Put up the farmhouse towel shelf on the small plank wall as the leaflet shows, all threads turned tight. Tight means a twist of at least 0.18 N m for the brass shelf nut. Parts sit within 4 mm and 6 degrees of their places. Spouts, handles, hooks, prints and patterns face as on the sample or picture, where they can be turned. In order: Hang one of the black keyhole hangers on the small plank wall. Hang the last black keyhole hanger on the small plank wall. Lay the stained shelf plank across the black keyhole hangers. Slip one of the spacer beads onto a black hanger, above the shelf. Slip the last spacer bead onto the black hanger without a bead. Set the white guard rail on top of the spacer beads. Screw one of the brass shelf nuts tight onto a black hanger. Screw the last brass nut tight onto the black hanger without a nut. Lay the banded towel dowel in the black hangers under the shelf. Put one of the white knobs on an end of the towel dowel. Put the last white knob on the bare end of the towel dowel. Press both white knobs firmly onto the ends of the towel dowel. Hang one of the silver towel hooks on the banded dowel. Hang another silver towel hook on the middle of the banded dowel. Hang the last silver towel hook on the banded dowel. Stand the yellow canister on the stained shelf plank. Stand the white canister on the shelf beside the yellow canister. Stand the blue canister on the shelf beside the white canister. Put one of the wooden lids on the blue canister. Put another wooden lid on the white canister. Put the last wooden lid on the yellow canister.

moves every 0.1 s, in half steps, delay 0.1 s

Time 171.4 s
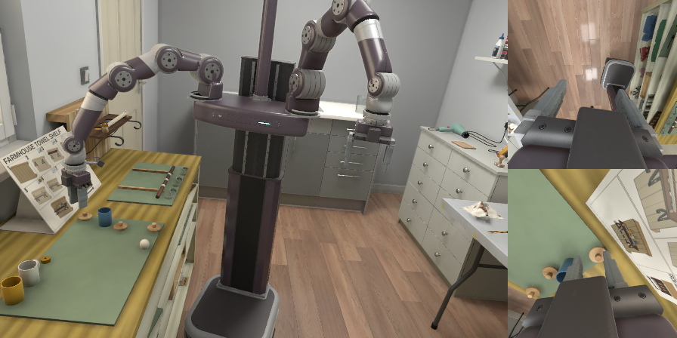C521 R359663541500600500414500552040e394550560 L588587492500600501403500526094e569480536

B544511500
B551513500
B556514499
B557514499
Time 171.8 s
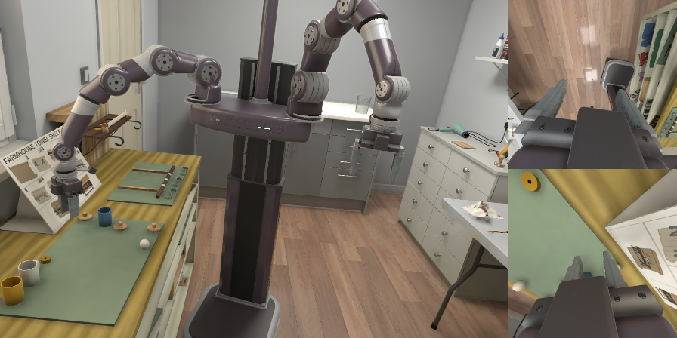C521 R358664522500600500414500552040e394550541 L588587472500600501403500526094e568480517

B557514500
B554513500
B547512500
B538510500
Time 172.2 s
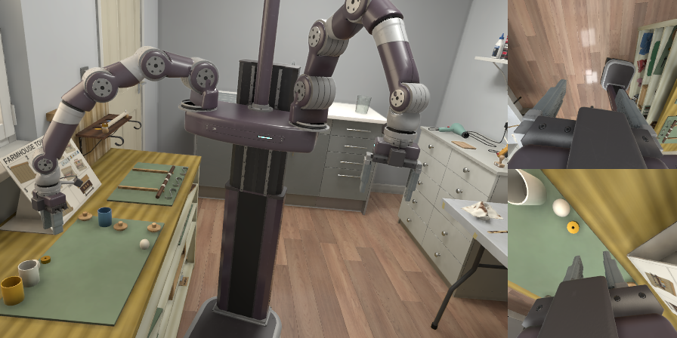C521 R358664496500600500414500552040e393550516 L587587446500600501403500526094e568480491

B529507500
R503496508498500501500 B517504500
hold
hold
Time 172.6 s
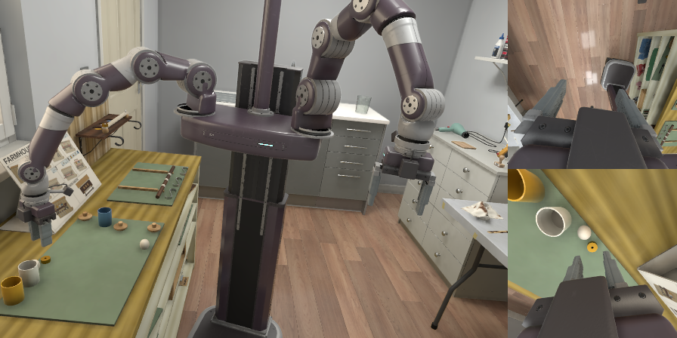C521 R358664482499600500414499552040e393549503 L587588432500600501403500526094e568479478

hold
hold
hold
R501500496
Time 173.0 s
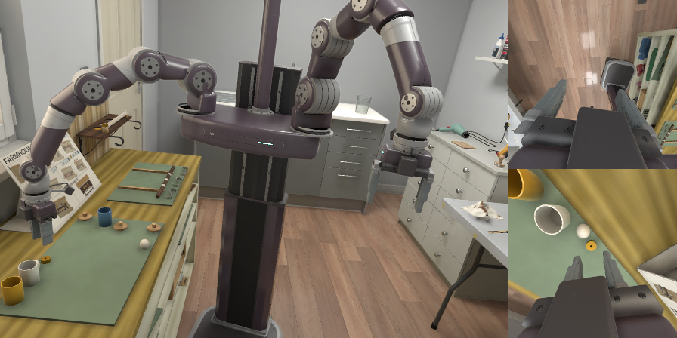C521 R358663483499600499414500552040e393550503 L587587434500600501403500526094e568480478

hold
hold
hold
hold
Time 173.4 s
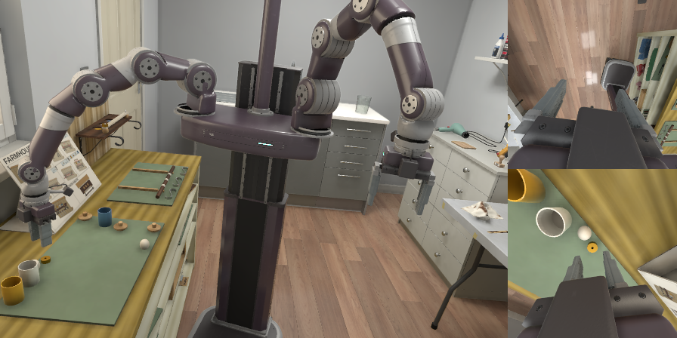C521 R357664482499600500414500552040e393550503 L587587433500600501403500526094e568480478

R503524503 Le496510506
R506550504
R506558504
R501556504
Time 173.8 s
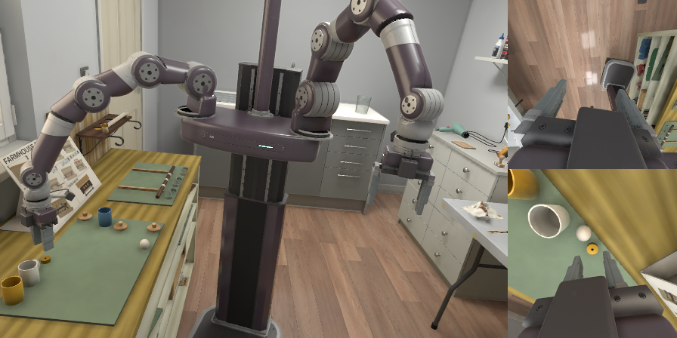C521 R358669483500600500414500552040e393556503 L587587433500600501403500526094e567481479

R503548503
R503532501
R500518500
R503510501
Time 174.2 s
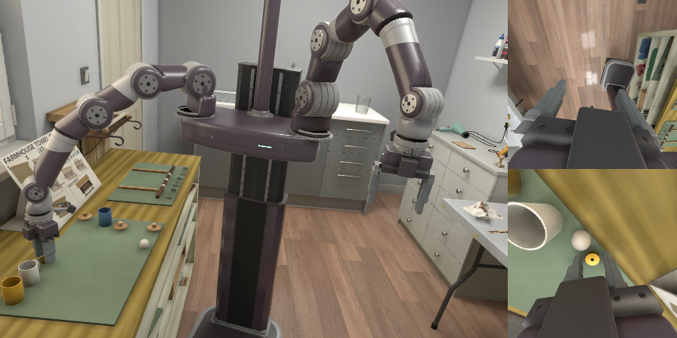C521 R358680483500600500414500552040e395567504 L587587433500600501403500526094e567481479

R501502502
hold
hold
hold
R503498501500500500460
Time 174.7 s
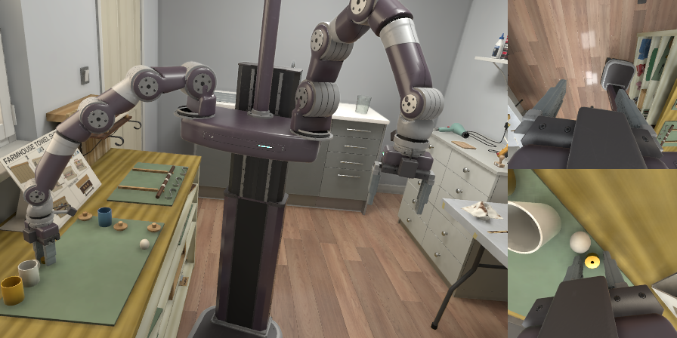C521 R358681483500600500414500552040e395569504 L587587433500600501403500526094e567481479

hold
hold
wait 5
R501492502
R501478502
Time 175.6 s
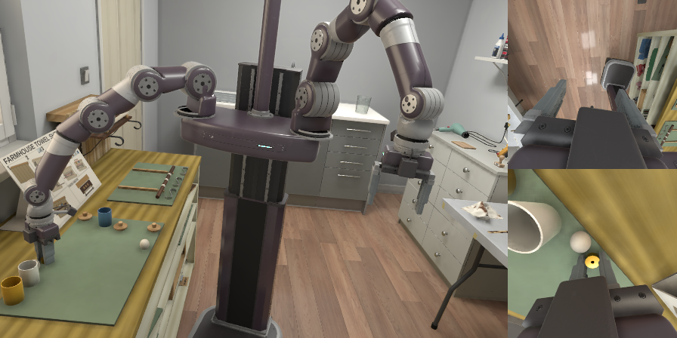C521 R358681483500600500414500552026e395569504 L587587433500600501403500526094e567481479

R499460509500496500500
R500440525500490500500
R495428550500482500500
R492428577501472497500
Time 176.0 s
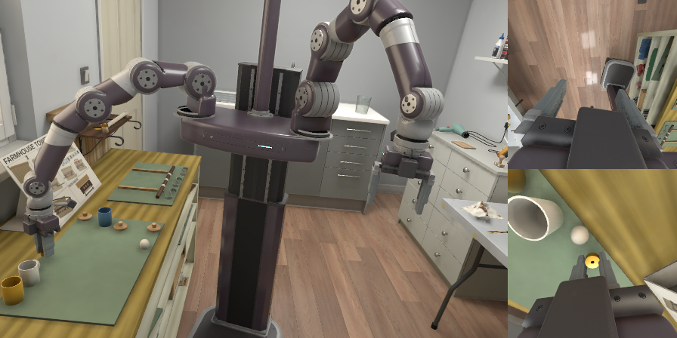C521 R358673486499600499413499549026e393559505 L587587433500600501403500526094e567481479

R492430595501466497500
R490432602502464499500
R488432603502464499500
R490432602502464499500
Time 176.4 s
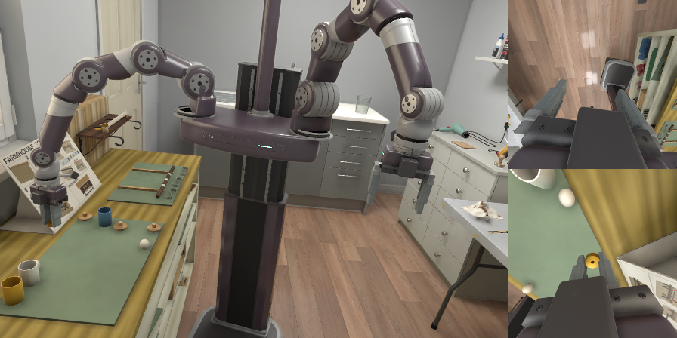C521 R355658504499600499404499527026e389541516 L587587433500600501403500526094e567481479

R490430604502462499500
R490430602502464499500
R490432602502464499500
R488432603502464499500
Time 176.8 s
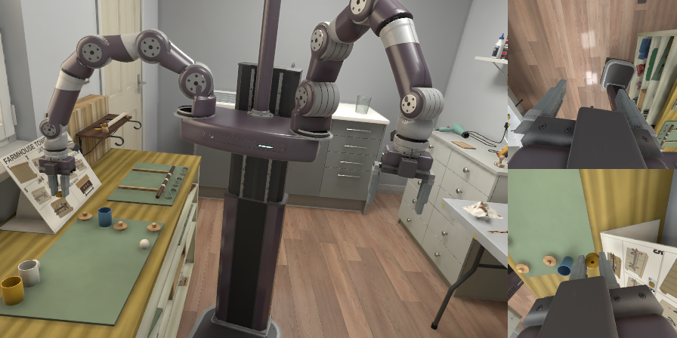C521 R352644526499600499400499500026e388526531 L587587433500600501403500526094e567481479

R488430603502464499500
R488430605502464499500
R488430605502462499500
R490432602502462499500
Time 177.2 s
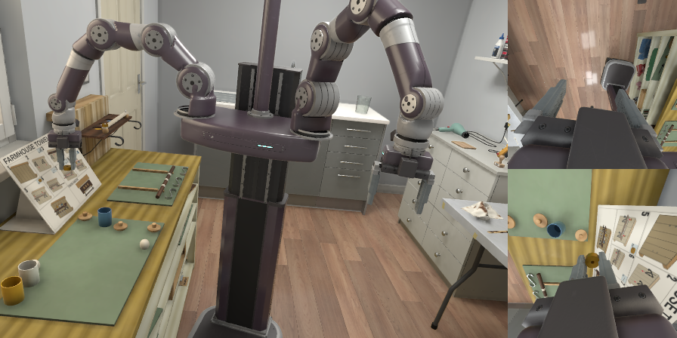C521 R349629549499600500404499473026e391516546 L587587433500600501403500526094e567481479

R490432602500462500500
R489432601500460500500
R490434596502462499500
R490442585502466499500
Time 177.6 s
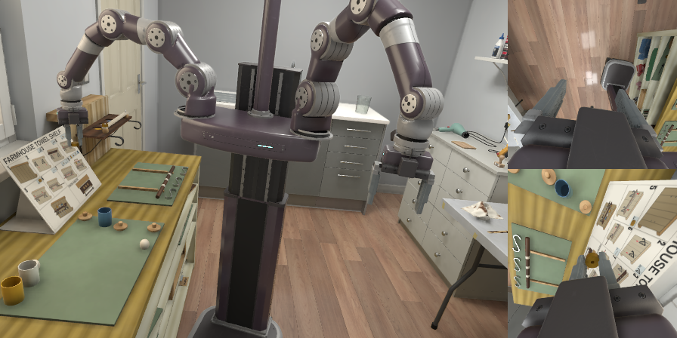C521 R347614571499600499416499446026e395509558 L587587433500600501403500526094e567481479

R492456566502474499500
R495470542502484499500
R499484522500492500500
R501492508500496500500
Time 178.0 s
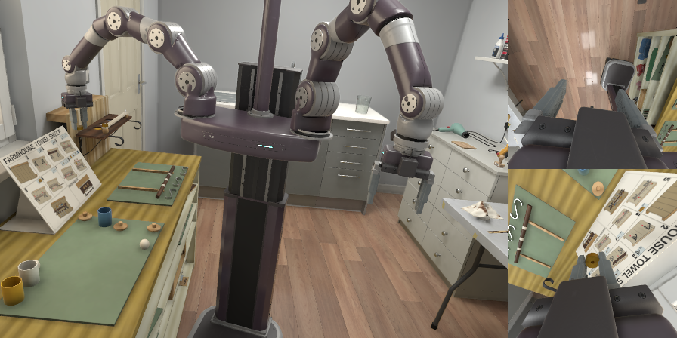C521 R345605585500600500428500430026e397507565 L587587433500600501403500526094e567481479

hold
hold
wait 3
R503498497
hold
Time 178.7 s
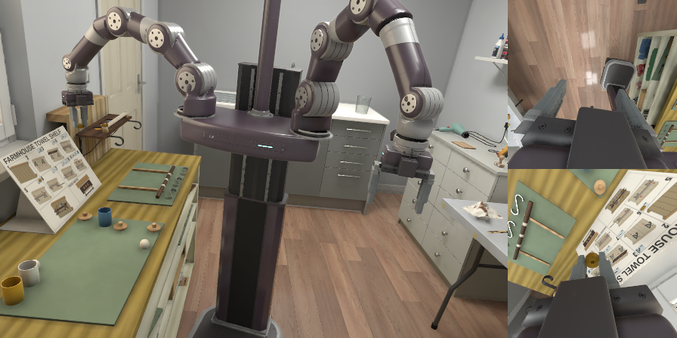C521 R345604586500600500430500429026e397507565 L587587433500600501403500526094e567481479

hold
hold
B498500500
B493498500
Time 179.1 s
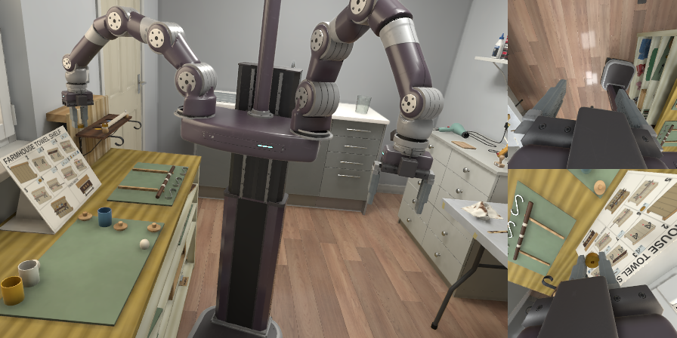C521 R345604586500600500430500429026e397507565 L587587433500600501403500526094e567481479

B486496500
B479494500
B471492500
B464490500
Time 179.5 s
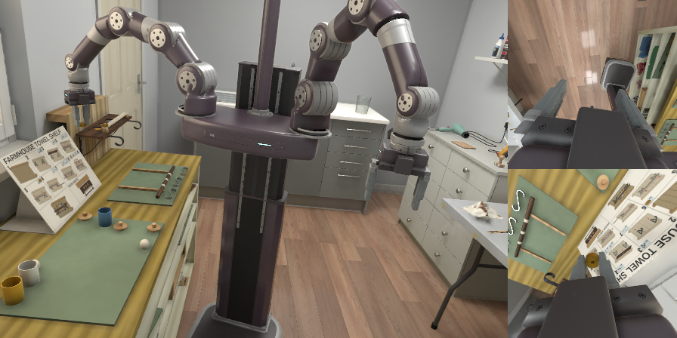C521 R345604593500600500430500429026e397507571 L587587440500600501403500526094e567481484

B458489500
B452488500
B447486500
B443484500
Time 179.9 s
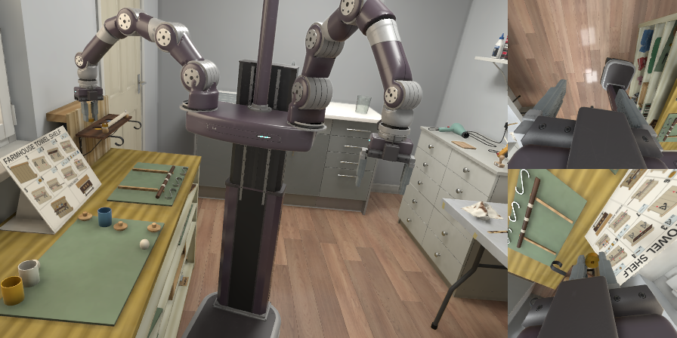C521 R345604613500600500430500429026e397507590 L587587460500600501403500526094e567481503

B440484501
B436483501
B434482500
B432482500
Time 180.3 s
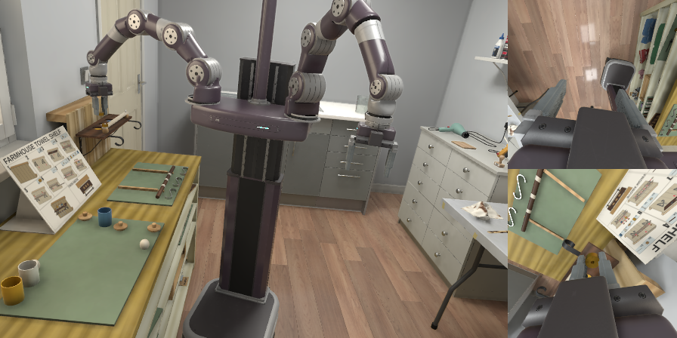C521 R345604641500600500430500429026e397507617 L587587489500600501403500526094e567481530

B432482500
B432482500
B434482500
B435483500
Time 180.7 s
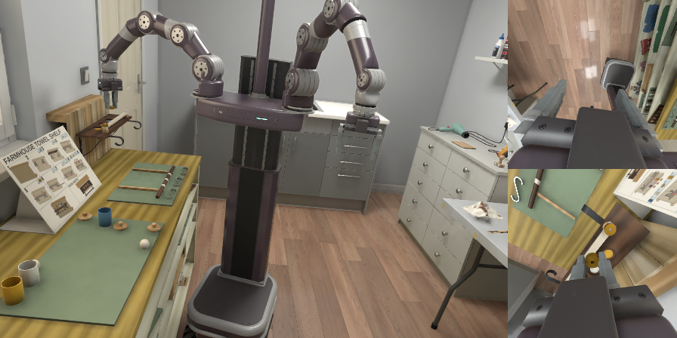C521 R345604673500600500430500429026e397507648 L587587520500600501403500526094e567481562

B438484500
B442484500
B447485500
B451487500
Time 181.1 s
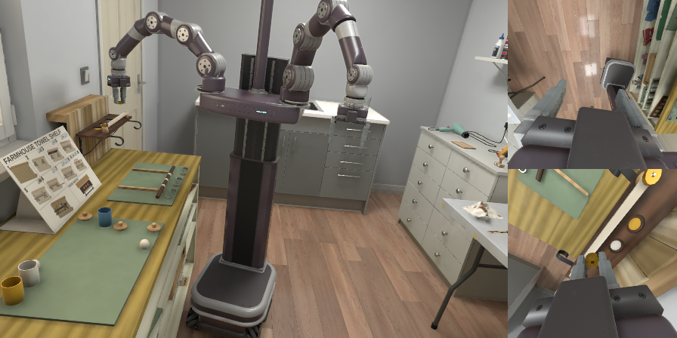C521 R345604701500600500430500429026e397507676 L587587548500600501403500526094e567481590

B457489500
B463490500
B469492501
B476494501
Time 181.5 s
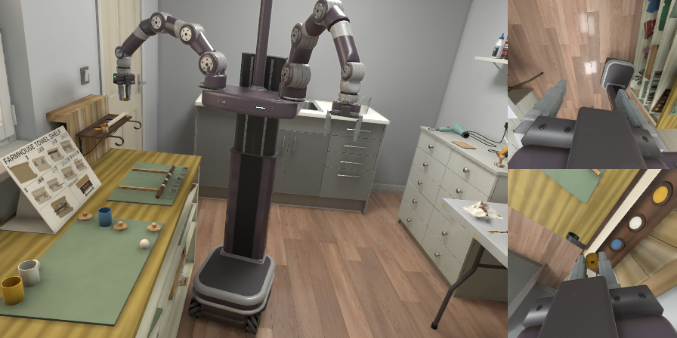C521 R345604720500600500430500429026e397507696 L587587567500600501403500526094e567481610

B484495500
B491497499
hold
hold
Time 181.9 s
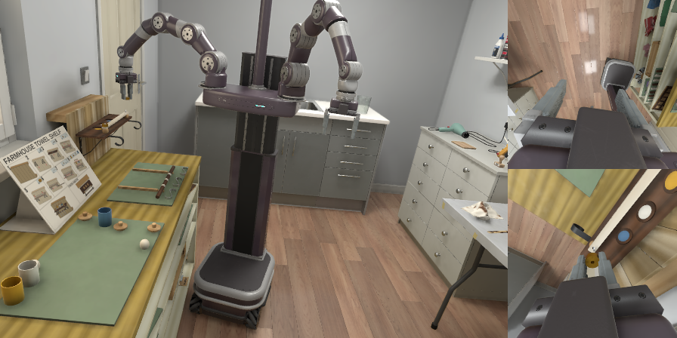C521 R345604726500600500430500429026e397507704 L587587574500600501403500526094e567481618

hold
hold
hold
hold
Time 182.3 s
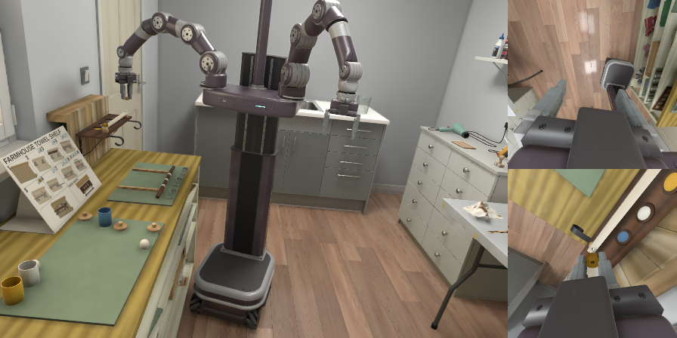C521 R345604725500600500430500429026e397507705 L587587573500600501403500526094e567481618

hold
hold
hold
R504526494
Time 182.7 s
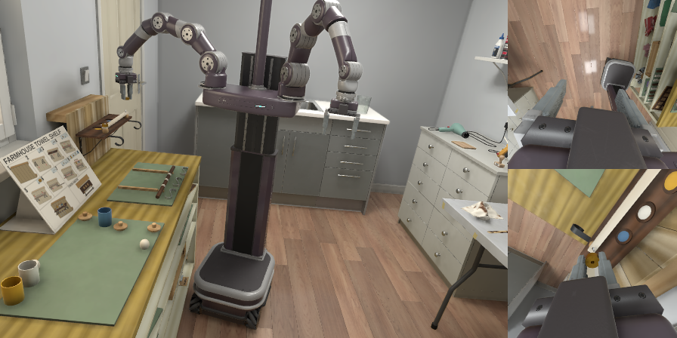C521 R345604726500600500430500429026e397507705 L587587573500600501403500526094e567481619

R504554492
R503556495501498502500
R502540499
R502520499
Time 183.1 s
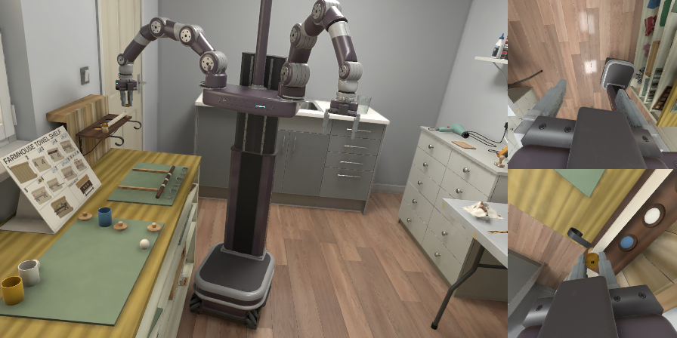C521 R345614725500600500430500428026e395512705 L587587573500600501403500526094e567481618

hold
R504498499
hold
hold
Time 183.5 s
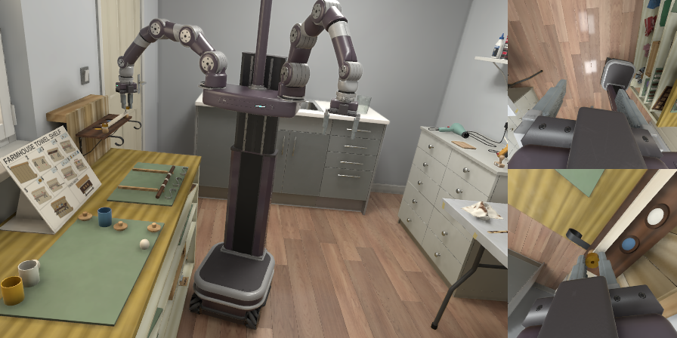C521 R345616725499600500430500428026e394514705 L587587573500600501403500526094e567481618

hold
R501498502
R497498503
R497500505
R497500505
R496500508
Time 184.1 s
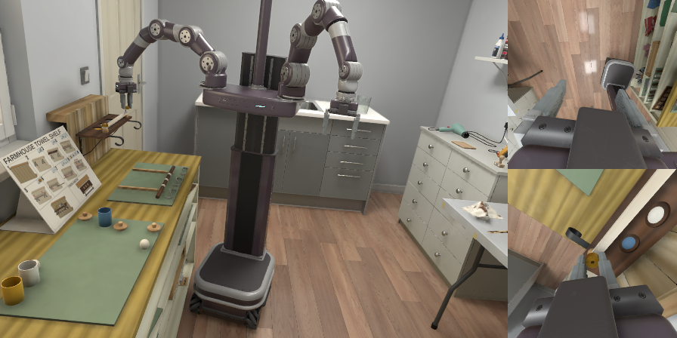C521 R344616725499600500430500428026e394514706 L587587573500600501403500526094e567481618

R494502508
R496502506
R496500506500500500500
R496500506
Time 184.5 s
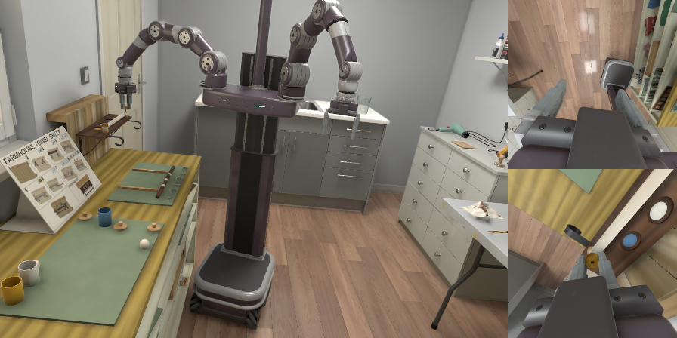C521 R343617727499600500430500428026e393516706 L587587573500600501403500526094e567481618

R499504504
R501506502
R500504500
R502504499
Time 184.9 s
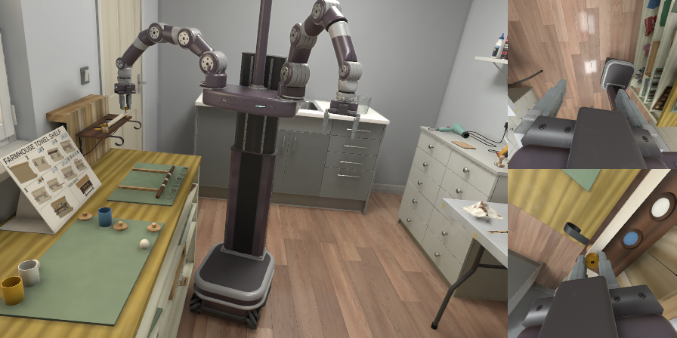C521 R342618728500600500430500428026e393518707 L587587573500600501403500526094e567481618

R504506499
R504506499
R502506499
R502506499
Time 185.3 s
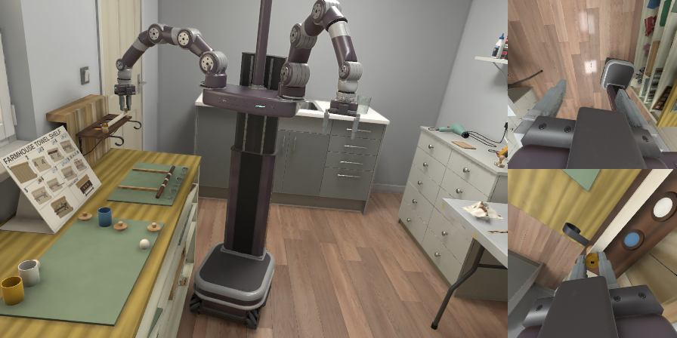C521 R342620728500600500430500428026e392519707 L587587573500600501403500526094e567481618

R502504499
R502498499
hold
hold
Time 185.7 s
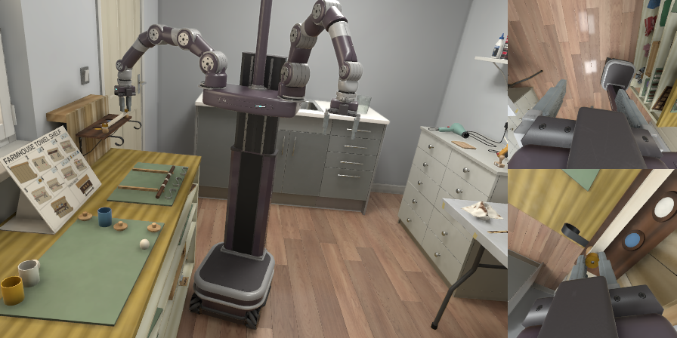C521 R342621728499600500430500428026e392520707 L587587573500600501403500526094e567481618

hold
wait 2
R502498499500506500500
R502498499500542500500
R503498501500582500500
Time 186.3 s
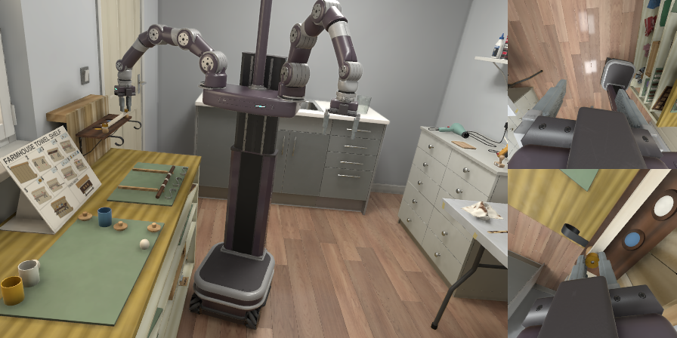C521 R342621728499600500426500433026e392520707 L587587573500600501403500526094e567481618

R503500501500602500500
R502500499499606498500
R502502499499608498500
R502500499499608498500
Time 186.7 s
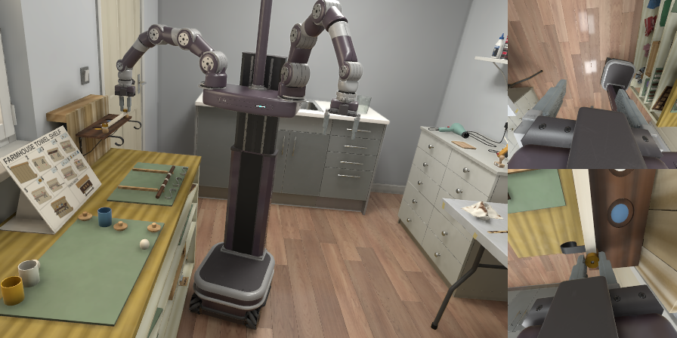C521 R342621728499600500400499503026e392520708 L587587573500600501403500526094e567481618

R502500499499608498500
R502500499499606498500
R502500499499606498500
R500500500499608498500
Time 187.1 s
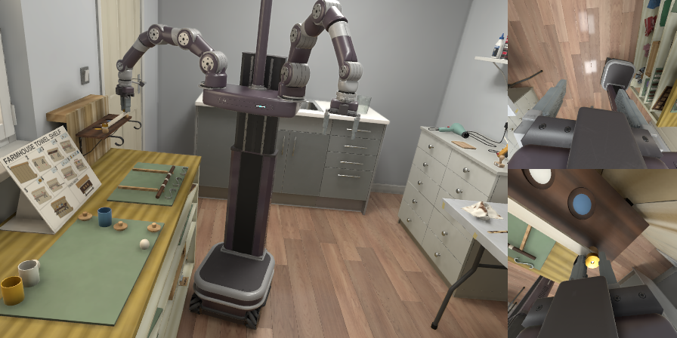C521 R342621728499600500434499575026e392520707 L587587573500600501403500526094e567481618

R500500500499608498500
R500500500500608500500
R500500500500606500500
R500500500500606500500
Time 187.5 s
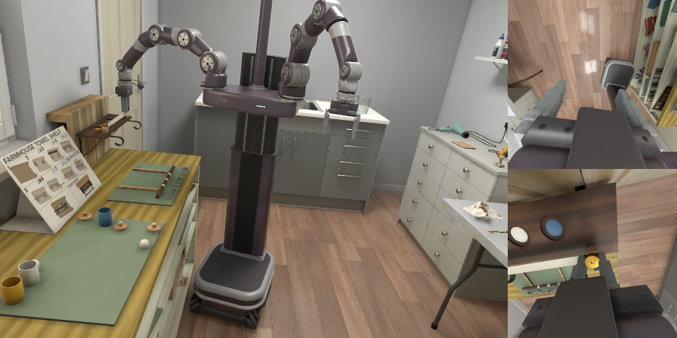C521 R342621728500600500510500600026e392520707 L587587573500600501403500526094e567481618

R500502500500608500500
R500500500502608499500
R500500500501608497500
R501500502499608498500
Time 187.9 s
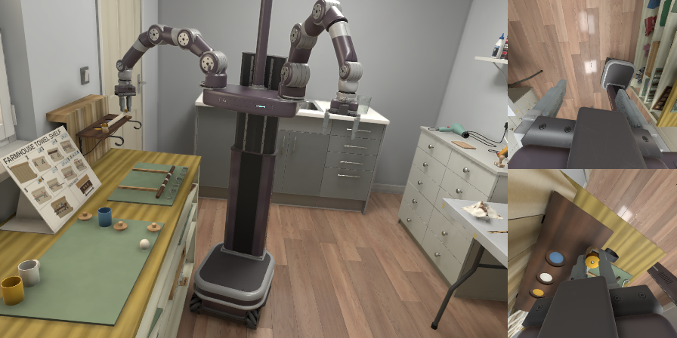C521 R342621728499600500579501562026e392520707 L588587573500600501403500526094e567481618

R501500502500608500500
R502500499502608499500
R502500499501606497500
R502502499499606498500
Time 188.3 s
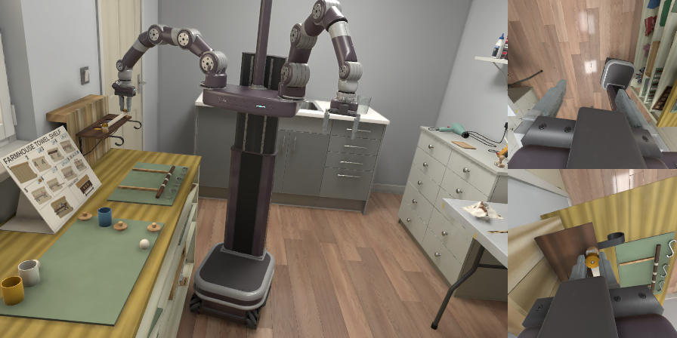C521 R342621728499600500599501485026e392520707 L587587573500600501403500526094e567481618

R502500499499608498500
R502500499499608498500
R502500499499606498500
R504502499500608500500
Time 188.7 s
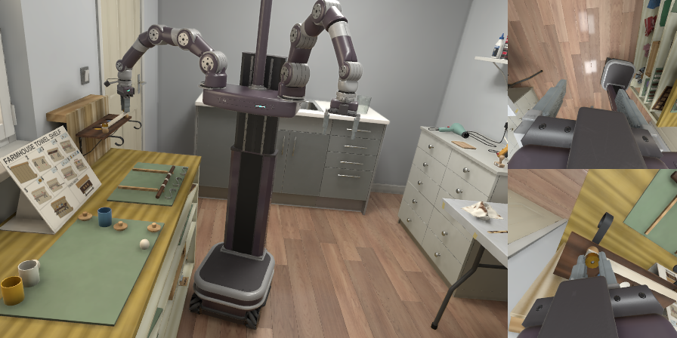C521 R342621728499600500557500418025e392520707 L587587573500600501403500526094e567481618

R504500499500608500500
R504500499499602498500
R503500501499566498500
R503500501502524499500
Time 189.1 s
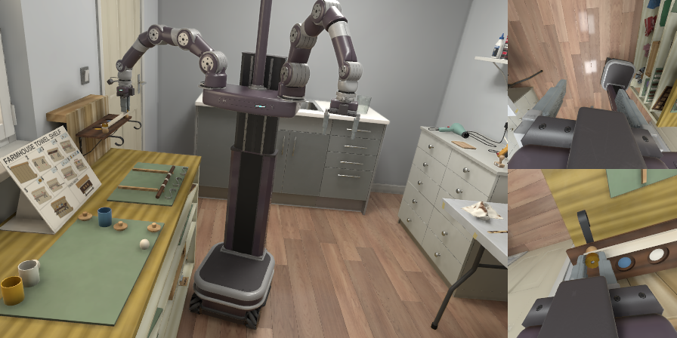C521 R342621728499600499484499401025e392520707 L587587573500600501403500526094e567481618

R504500501502504499500
hold
R504500499500500500511
hold
